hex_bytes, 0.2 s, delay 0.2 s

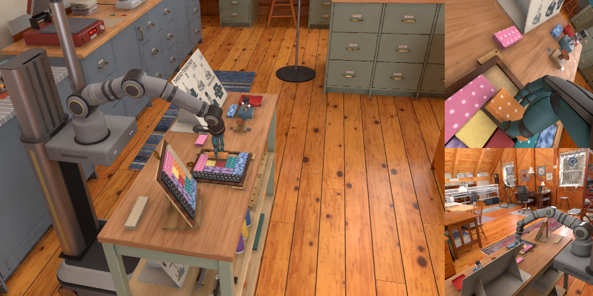R -66 974 1436, -2 96 -28, 22 28 93, 35, tips 13 14 105, 18 61 106, 3 62 105. Base. Camera 1796, -3 55 83, 100 5 0

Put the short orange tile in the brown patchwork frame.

7FC7FD82F800800800C0F800800800800800800800800800800800800
